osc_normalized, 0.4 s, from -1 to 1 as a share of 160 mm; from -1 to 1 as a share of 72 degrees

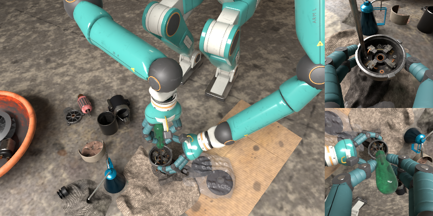R 523 104 258, 2 -6 -100, 68 -73 6, 15, tips 0 -11 145, 12 20 145, -12 22 148. L 503 84 78, 53 -69 -49, -79 -61 1, 72, tips 0 48 146, 12 -42 147, -12 -42 147. Camera 828 325 846, -51 -36 -78, -54 84 -4

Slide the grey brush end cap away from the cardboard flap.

[-0.009, 0.004, -0.003, -0.007, -0.004, 0.125, 1.00, 0.000, 0.000, 0.000, 0.000, 0.000, 0.000, 0.000, 0.000, 0.000, 0.000, 0.000, 0.000, 0.000, 0.000, 0.000, 0.08, 0.000, 0.000, 0.000, 0.000, 0.000, 0.000, 0.000, 0.000, 0.000]
